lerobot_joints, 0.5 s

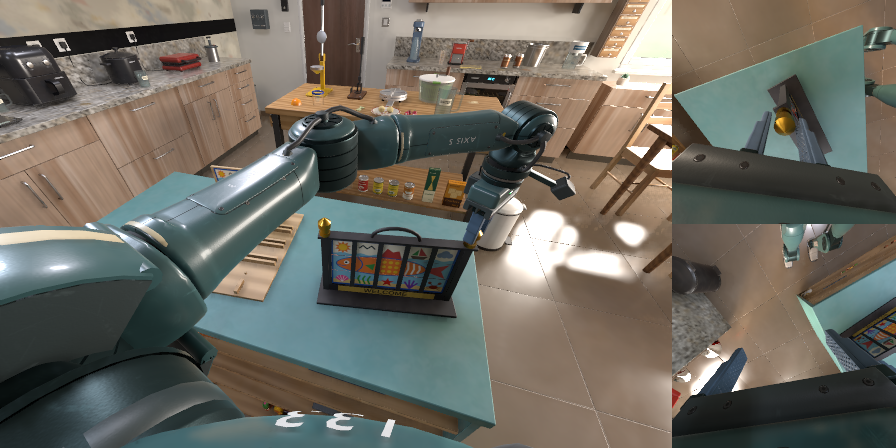R joints 135 60 -99 120 -55 104 -117, 320 -240 418, 0 0 -100, 0 100 0, 110. L joints 92 6 -89 53 -89 92 -57, 579 40 234, 0 0 -100, -97 24 0, 35. Torso joints 498. Base. Head 34 40. Camera 99 48 585, 63 43 -64, 56 -83 0
{"right_j1.pos": 134.9, "right_j2.pos": 60.2, "right_j3.pos": -99.3, "right_j4.pos": 120.4, "right_j5.pos": -55.4, "right_j6.pos": 104.2, "right_j7.pos": -117.3, "right_grip.pos": 100, "left_j1.pos": 91.6, "left_j2.pos": 6.5, "left_j3.pos": -88.9, "left_j4.pos": 53.2, "left_j5.pos": -89.5, "left_j6.pos": 92.3, "left_j7.pos": -57.4, "left_grip.pos": 32, "t1.pos": 497.6, "forward.pos": 0.0, "left.pos": 0.0, "turn_left.pos": 0.0, "pan.pos": 34.3, "tilt.pos": 40.1}

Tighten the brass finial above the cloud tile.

{"right_j1.pos": 134.9, "right_j2.pos": 60.2, "right_j3.pos": -99.3, "right_j4.pos": 120.4, "right_j5.pos": -55.4, "right_j6.pos": 104.2, "right_j7.pos": -117.2, "right_grip.pos": 100, "left_j1.pos": 91.6, "left_j2.pos": 6.7, "left_j3.pos": -89.1, "left_j4.pos": 53.6, "left_j5.pos": -89.5, "left_j6.pos": 92.0, "left_j7.pos": 6.0, "left_grip.pos": 32, "t1.pos": 497.6, "forward.pos": 0.0, "left.pos": -0.1, "turn_left.pos": 0.0, "pan.pos": 34.2, "tilt.pos": 40.1}
